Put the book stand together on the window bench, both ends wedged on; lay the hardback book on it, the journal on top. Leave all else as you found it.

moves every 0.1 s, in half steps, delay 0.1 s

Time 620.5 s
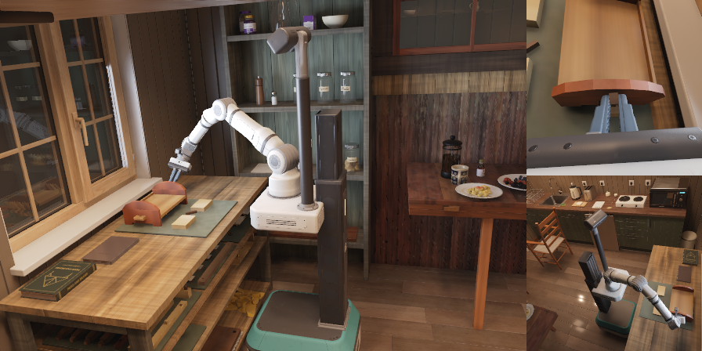C518 R368681802459573445409468526011e448585782

R506504499
R506502499
R504502498
R502506499
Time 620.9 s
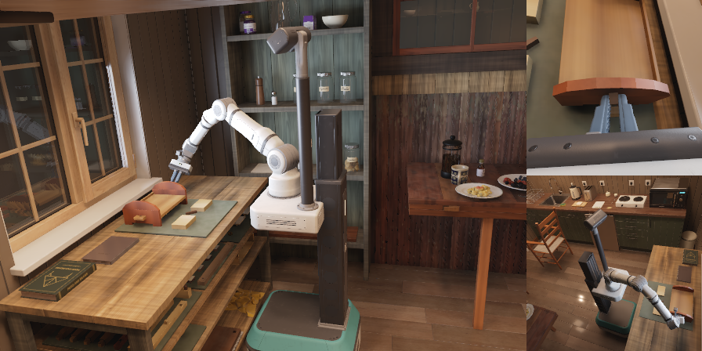C518 R369683802459573446409468526011e449585782

R500508500499500494500
R498506501497500486500
R494506501494500480500
R492508502492500477500
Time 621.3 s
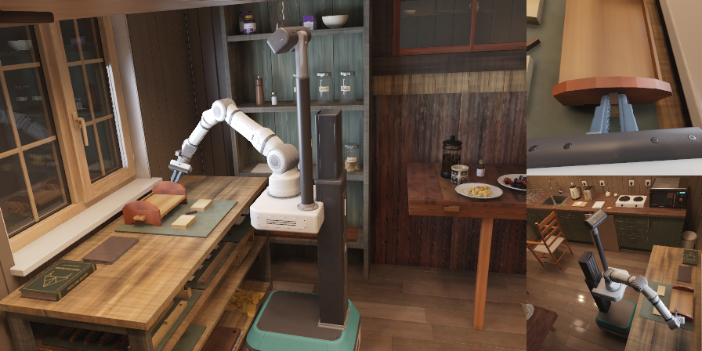C518 R368683802463575445407474527011e447588783

R491510500494500476500
R489510501494500476500
R489506501493500479500
R492502502495500482500
